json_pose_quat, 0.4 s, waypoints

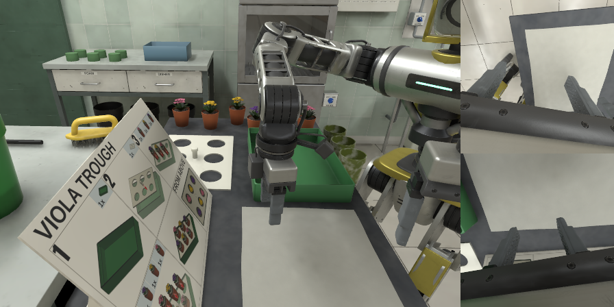R 514 -58 102, 0 0 -100, 45 89 0, 59. L 471 209 203, 0 0 -100, 59 -80 0, 92. Base. Camera 840 274 466, -50 -72 -47, -82 57 1
{"right": {"position": [0.514, -0.058, 0.102], "rotation": [0.000, -0.232, -0.973, 0.002], "gripper": 0.059}, "left": {"position": [0.471, 0.209, 0.203], "rotation": [0.001, 0.950, 0.313, 0.000], "gripper": 0.092}, "base": [0.000, 0.000, 0.000]}

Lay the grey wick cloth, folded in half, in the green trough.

{"right": {"position": [0.564, -0.027, 0.062], "rotation": [-0.001, -0.309, -0.951, -0.002], "gripper": 0.050}, "left": {"position": [0.457, 0.191, 0.178], "rotation": [0.000, 0.889, 0.458, 0.001], "gripper": 0.085}}
